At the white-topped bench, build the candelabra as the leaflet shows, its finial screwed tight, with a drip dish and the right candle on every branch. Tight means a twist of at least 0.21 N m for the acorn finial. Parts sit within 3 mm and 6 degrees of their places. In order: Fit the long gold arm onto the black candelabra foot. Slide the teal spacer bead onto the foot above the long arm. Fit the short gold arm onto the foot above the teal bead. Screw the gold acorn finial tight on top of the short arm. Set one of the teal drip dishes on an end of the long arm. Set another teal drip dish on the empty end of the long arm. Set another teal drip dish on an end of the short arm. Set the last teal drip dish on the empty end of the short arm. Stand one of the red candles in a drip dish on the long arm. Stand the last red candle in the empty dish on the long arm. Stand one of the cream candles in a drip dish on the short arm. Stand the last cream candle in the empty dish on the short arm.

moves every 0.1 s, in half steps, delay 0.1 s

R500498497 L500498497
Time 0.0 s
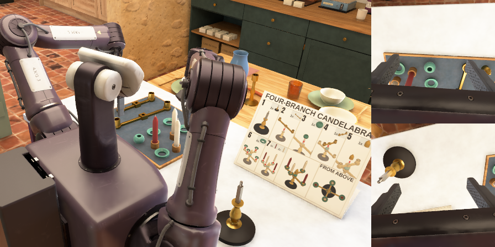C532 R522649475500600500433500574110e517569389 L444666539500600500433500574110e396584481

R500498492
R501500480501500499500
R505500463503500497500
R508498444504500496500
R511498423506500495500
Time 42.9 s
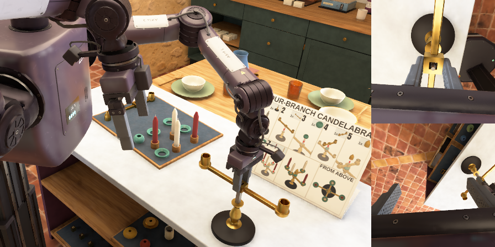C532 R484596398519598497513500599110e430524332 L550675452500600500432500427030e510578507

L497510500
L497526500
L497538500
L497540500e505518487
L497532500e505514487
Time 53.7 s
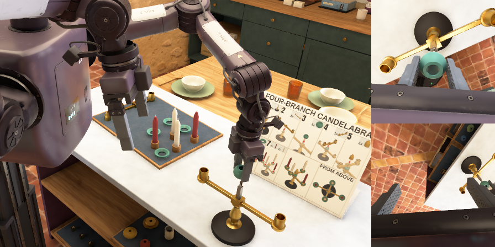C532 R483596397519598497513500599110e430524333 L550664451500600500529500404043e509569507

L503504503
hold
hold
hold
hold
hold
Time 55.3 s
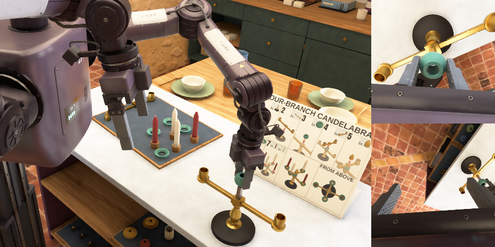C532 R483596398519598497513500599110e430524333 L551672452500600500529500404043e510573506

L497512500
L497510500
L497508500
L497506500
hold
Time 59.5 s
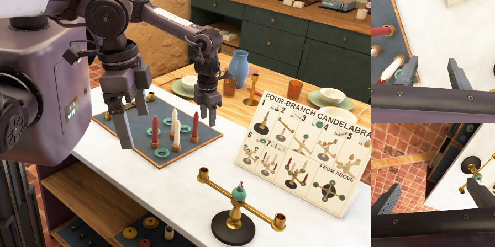C532 R483596398519598497513500599110e430524333 L528670536512599506546499411050e453583563

L453512594504492496500
L447512591503492494500e422522506
L446510589503492494500e422516500
L442510591504492496500e428520495
L442512588503494494500
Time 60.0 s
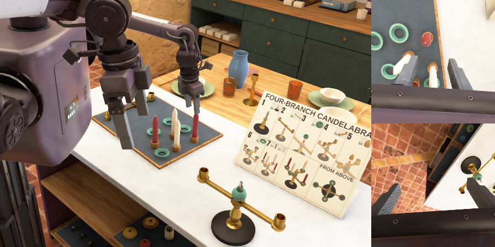C532 R483596398519598497513500599110e430524333 L515674562516598509553500415050e431590564

L439512585503494494500
L435510583504492496500
L432510580504492496500
L431512579504492496500e443510482
L430512577504492496500e450514481
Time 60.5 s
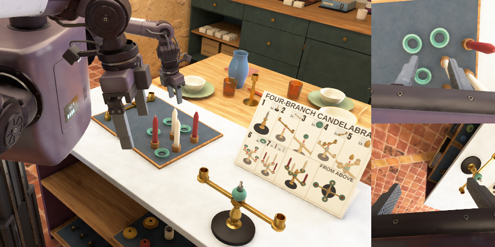C532 R483596398519598497513500599110e430524333 L499677584519597513558500418050e416592561

L427512574503492494500
L426512576503492494500
L426516576504492496500
L427520574504494496500e479506489
L427524574504494496500e488512492
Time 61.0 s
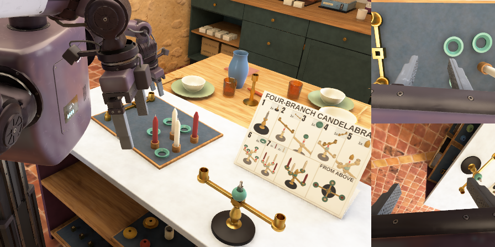C532 R483596398519598497513500599110e430524333 L477682609522596518564500423050e403594556

L430532572504492496500e496510496
L432540567504492496500e503510500
L438550562504494496500e514518504
L446556554504494496500e521528505
L464554535e523534501
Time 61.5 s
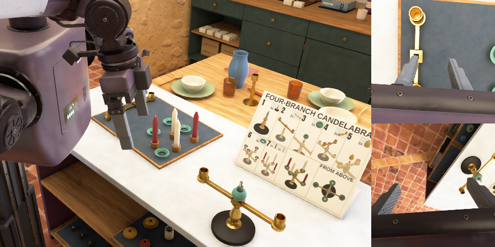C532 R483596398519598497513500599110e430524333 L459694628524594522569500427050e405598556

L481546517503498500500e521534500
L494532505
L497518500
L497506497
hold
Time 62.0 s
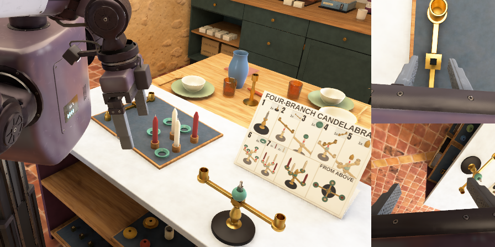C532 R483596398519598497513500599110e430524332 L455704632524594524570500428050e409604556

hold
hold
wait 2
L499498496
hold
hold
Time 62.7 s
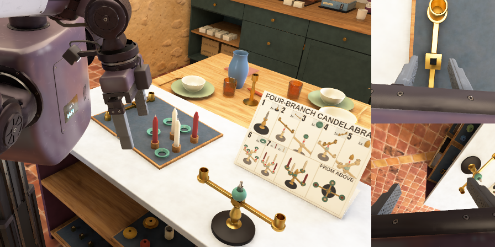C532 R483596398519598497513500599110e430524333 L455704632524594524570500428050e409604556

hold
L500514497
L500528497
L499530499
L499526499
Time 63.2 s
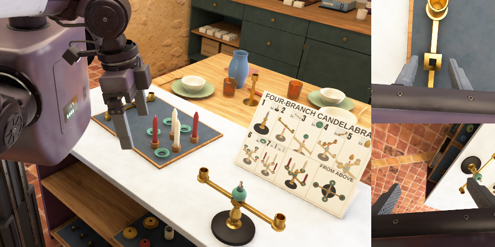C532 R483596398519598497513500599110e430524333 L455710632524594524570500428050e411606556

L499516499
L497508497e506516497
L497502497
hold
hold
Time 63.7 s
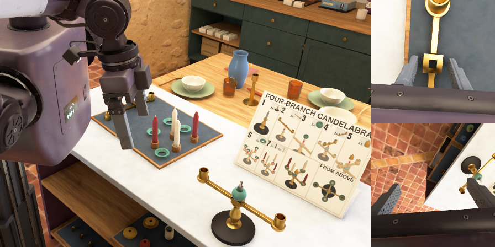C532 R483596398519598497513500599110e430524332 L456712632524594524570500428050e412609556

L499498499500500500460
L499498499500500500460
L499498499500500500460
hold
L497496497499500499460
L497496497499500499467
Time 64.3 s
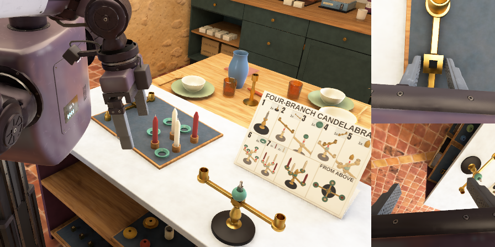C532 R483596398519598497513500599110e430524333 L456712632524594524570500428030e413609556

hold
hold
L499492499
L499482499
L501460501
L504436507
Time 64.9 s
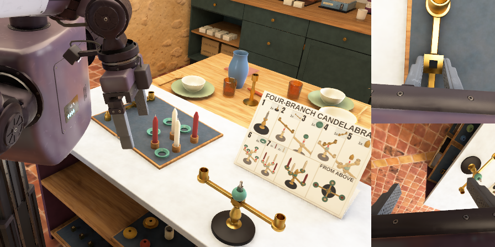C532 R483596398519598497513500599110e430524332 L456711632524594523570499428030e412608556

L508418506
L518400499501500499500e477462502
L532398487
L545406472
L557422459
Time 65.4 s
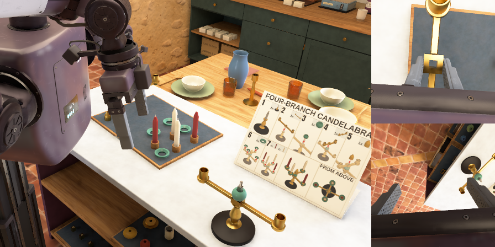C532 R483596398519598497513500599110e430524332 L463685631524594524570500429030e405596556

L565436446e494492500
L570450437e500502500
L571460430e504502502
L571470427e514504506
L570478426e518506508
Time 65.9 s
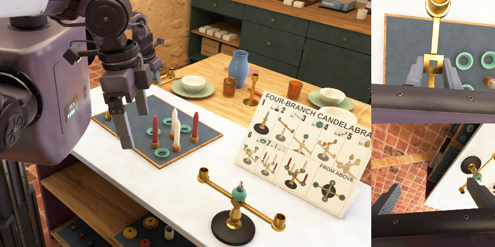C532 R483596398519598497513500599110e430524332 L481674615524594524570500429030e404595556

L570484423500500500500e528500513
L569490421e535500514
L568492420e538502515
L568490420501500499500e542498516
L565490417e550496517
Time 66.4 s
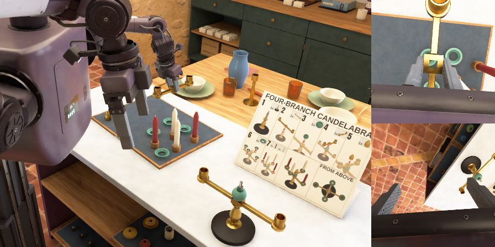C532 R483596398519598497513500599110e430524332 L503671592524594524571500429030e414596560

L561490415499500499500
L559490414
L555492412500500500500
L554490411
L553490409
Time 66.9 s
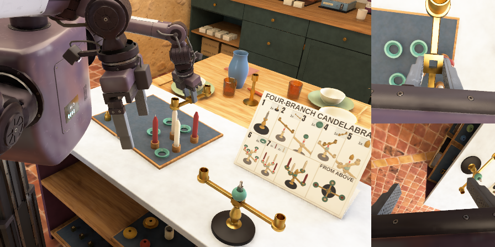C532 R483596398519598497513500599110e430524332 L520670568524594524571500430030e432591564

L550490406
L547488406500498500500
L543488404
L541488403
L539488403e595468471
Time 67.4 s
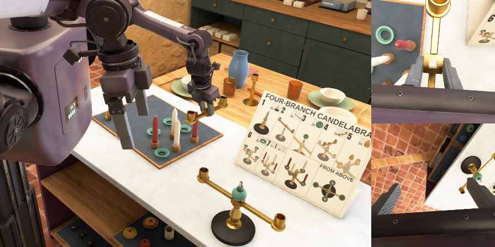C532 R484596398519598497513500599110e430524332 L533669542523594525572500431030e457582562

L534488401e597468464
L532486401500500497500e594470455
L530488400
L529488398
L526488398500500500500
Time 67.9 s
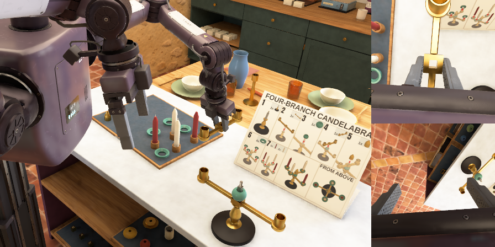C532 R483596398519598497513500599110e430524333 L542668517524594525572500431030e478576552

L523488398
L522488396e573478417
L519488396e565468411
L521486398e558480407
L516488396e551486402
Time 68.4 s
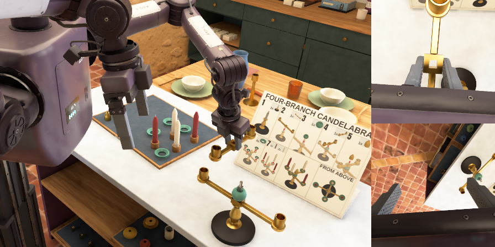C532 R483596398519598497513500599110e430524333 L550666485523594525572500431030e501570526

L515488395499498499500e543482399
L512488397e535486398
L505490401e525484399
L497490413e516486413
L492490437e509494435
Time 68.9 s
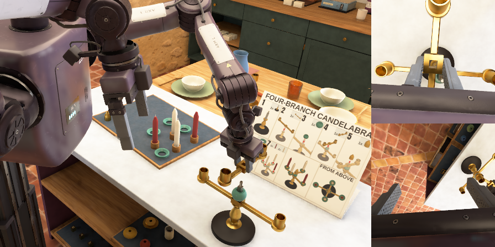C532 R484596397519598497513500599110e430524333 L553665458523594525573500432030e509565500

L488494460e504492453
L490494480e500490467
L490494492e499492482
L494496500500500500500
hold
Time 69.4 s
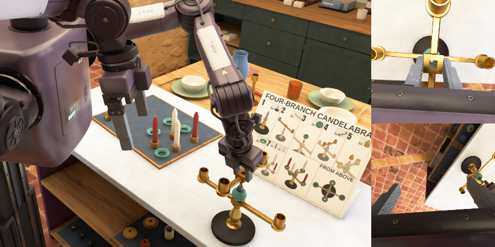C532 R483596398519598497513500599110e430524333 L551665451523594525573500432030e509563493

hold
L497494500
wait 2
L496494501
L496494504
L497494503
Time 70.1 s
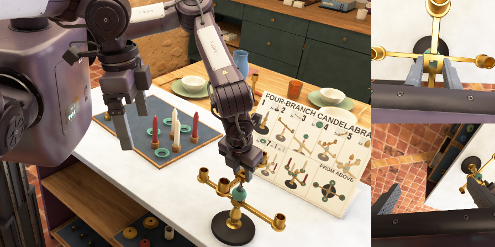C532 R483596398519598497513500599110e430524333 L551665452523594525573500432030e509563494

hold
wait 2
L496498501
L496504501
L497506503
L499506501
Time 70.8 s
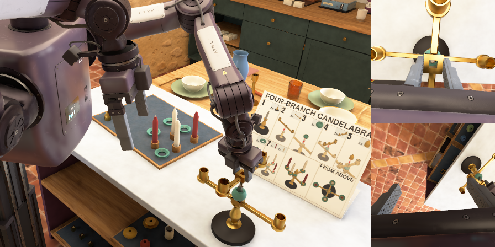C532 R483596398519598497513500599110e430524333 L551666452523594525573500432030e510564494

L497506500
L496506501
L496504501
L497504500
L497504500
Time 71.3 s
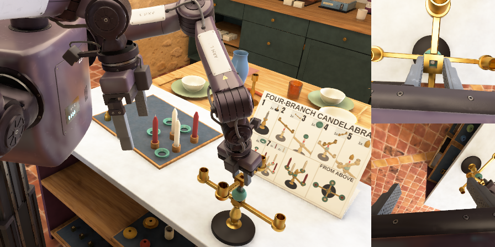C532 R483596398519598497513500599110e430524333 L551669452523594525573500432030e510566493

L499506501
L497506500
L496506501
L496504501
L496504501
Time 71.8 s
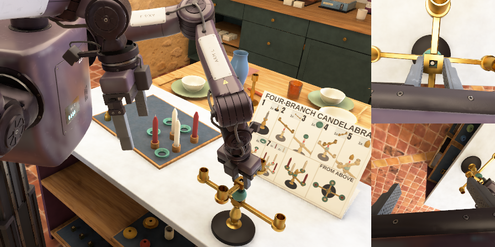C532 R483596398519598497513500599110e430524333 L551672452523594525573500432030e511567492

L497504500
L499506501
L497506500
L497504500
L497502500
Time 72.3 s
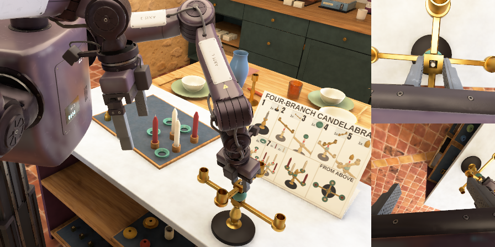C532 R483596398519598497513500599110e430524333 L551675452523594525573500432030e511569492

L497500500
hold
hold
hold
L499498501500500500514
hold
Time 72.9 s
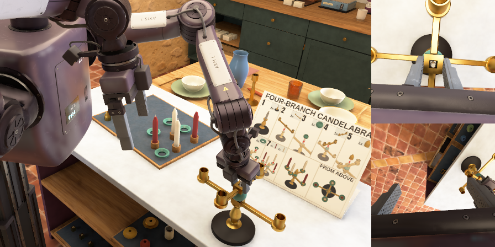C532 R483596398519598497513500599110e430524333 L551676452523594525573500432030e511570492

hold
hold
L496500501
hold
L499494501
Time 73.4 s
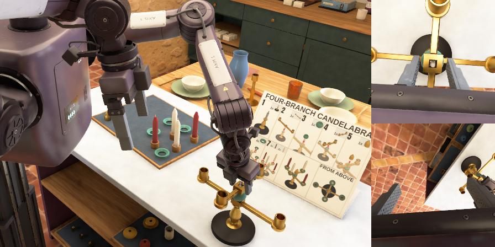C532 R483596397519598497513500599110e430524333 L551676452523594525573500432044e511570492

L499484501
L498472504
L500462506
L499458514
L490460528e490470525
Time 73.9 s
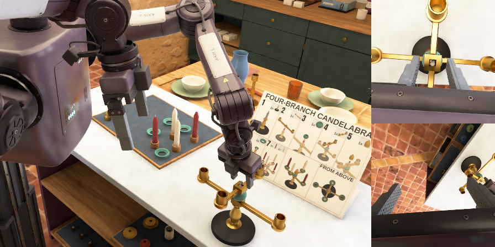C532 R483596397519598497513500599110e430524333 L551668453523594525573500432044e510565495

L472470547
L452488563
L434506573500496500500
L426518576499490501500
L423526573499484501500
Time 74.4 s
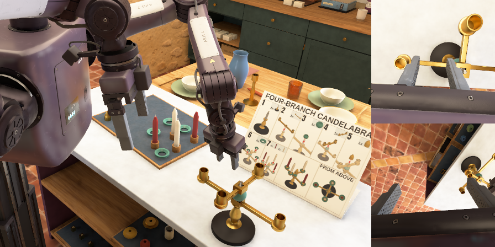C532 R483596398519598497513500599110e430524333 L537666470522594525575500434044e505562512

L423532570497478503500e480512559
L423536567496474504500
L423538567496470504500
L420538567496468504500
L420538567494468503500
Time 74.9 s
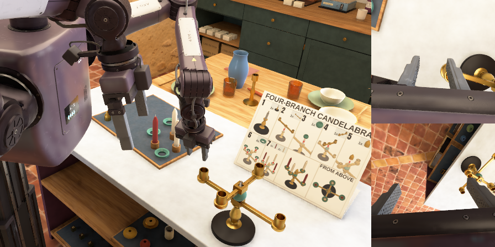C532 R483596398519598498513500599110e430524333 L516676489513596526590500456044e498567531

L423538567494468503504
L422536568494468503500e432544583
L423532570494468503500e409562590
L424530571494468503500e385562588
L427528574493470501500e365550577
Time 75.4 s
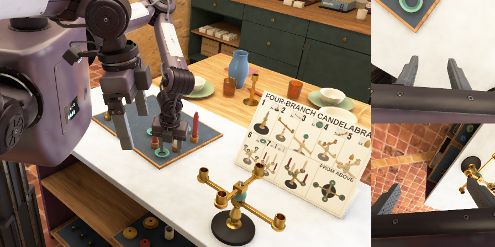C532 R483596398519598497513500599110e430524333 L497686507504597522599500483048e482578549

Re504498502 L428524576494470500500
L428520576494468500500
L430518577494468500500e349506524
L430518580494468500500e360486503
L429514591496466498500e357474492
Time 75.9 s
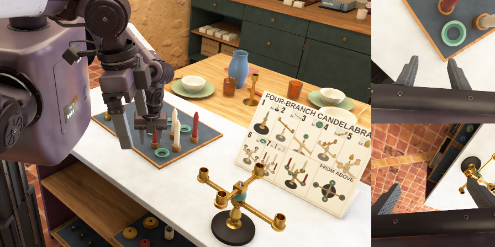C532 R483596398519598497513500599110e430524333 L476693531497599516599500516048e434585565

L433510587496468498500e372482478
L437506582494468497500
L438504583494468497500
L441502586494468497500
L443500586494468497500e441490470
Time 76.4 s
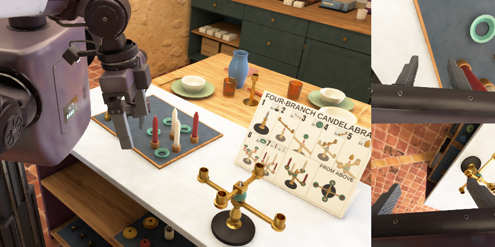C532 R483596398519598497513500599110e430524333 L459695556495599509589500546048e404579557

L443498586494468497500e450494472
L443496586494468497500e464496478
L442496588496468496500e474500483
L443496586496470496500e479502486
L442498588496470496500
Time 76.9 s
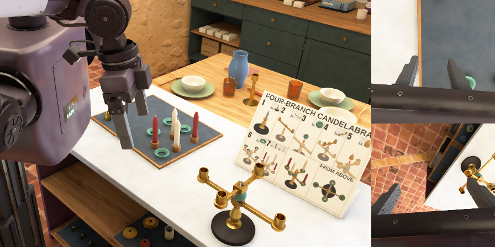C532 R483596398519598497513500599110e430524333 L444694581497600503571500571048e394579551

L442502582497470497500
L444506572499474496500
L453508556499482496500
L462512532499490499500
L473514511
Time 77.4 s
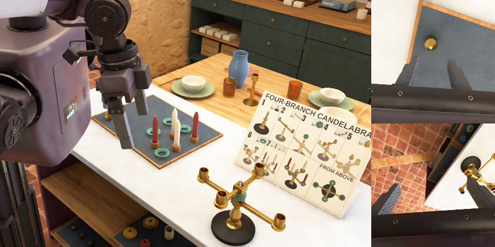C532 R483596398519598497513500599110e430524333 L430697599500600499555500584048e395581552

L486512496
L495506491
L497502494
hold
hold
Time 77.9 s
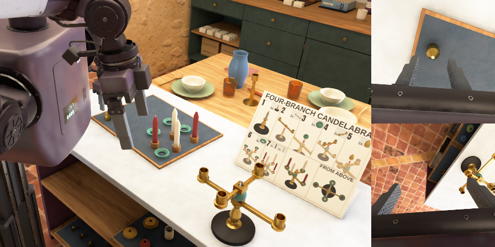C532 R483596398519598497513500599110e430524333 L428699598500600500555500584048e395581552

hold
hold
L500498497
L500498494
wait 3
L497514500
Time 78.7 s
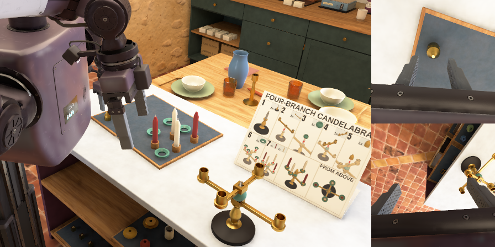C532 R483596398519598497513500599110e430524333 L428699598500600500555500584048e395581552

Re501496501 L497532500e507526505
L497544500
L497550500
L500540500
L499524499
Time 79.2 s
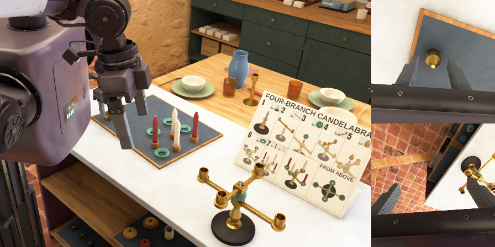C532 R483596398519598497513500599110e430524333 L428708598500600499555501584048e397588553

L497514497
L499508499
L499502499
L499500499
L499498499501498499460
